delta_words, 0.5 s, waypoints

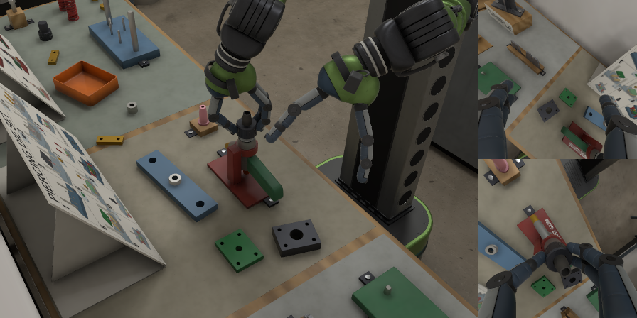R 10 681 816, 23 97 4, 96 -24 12, 31, tips 0 -25 144, 12 22 146, -12 25 146. L 118 571 616, -38 77 -52, -91 -19 38, 126, tips 0 75 145, 12 -74 147, -12 -74 147. Base. Camera 823, 0 69 73, 100 0 0

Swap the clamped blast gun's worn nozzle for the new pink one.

R up 1 near 5 tipnear 1 ccw 54 close 12t500499500i500501500m500501500 L right 0 tipaway 0 B500501500
